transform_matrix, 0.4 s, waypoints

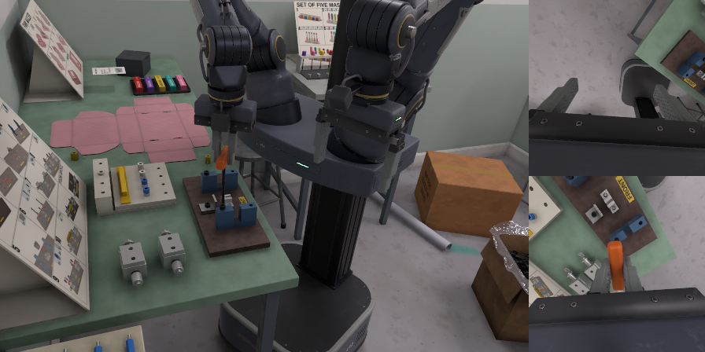R 445 45 197, 0 0 -100, -51 86 0, 17. L 433 318 287, 0 0 -100, 0 -100 0, 110. Base. Camera 995 594 633, -67 -53 -52, -66 75 7
right matrix: -0.859 -0.511 0.002 0.445 -0.511 0.859 -0.001 0.045 -0.001 -0.002 -1.000 0.197; gripper: 0.017
left matrix: 1.000 0.000 -0.002 0.433 0.000 -1.000 -0.001 0.318 -0.002 0.001 -1.000 0.287; gripper: 0.110
base: 0.000 0.000 0.000

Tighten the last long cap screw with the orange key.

right matrix: -0.855 -0.519 0.001 0.445 -0.519 0.855 -0.002 0.045 0.000 -0.002 -1.000 0.195; gripper: 0.000
left matrix: 1.000 0.000 -0.001 0.433 0.000 -1.000 -0.001 0.318 -0.001 0.001 -1.000 0.287
